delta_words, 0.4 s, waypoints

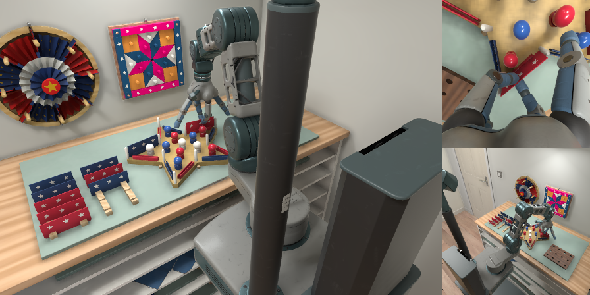R -74 551 1039, -3 100 1, -48 -3 88, 0, tips 0 -6 156, 104 0 153, 0 8 157, -109 0 151. Base. Camera 630, -1 55 84, 100 1 0

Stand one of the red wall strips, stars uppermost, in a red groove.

R down 6 ccw 1t500521484i495500502m500467473r500500500 B500500500
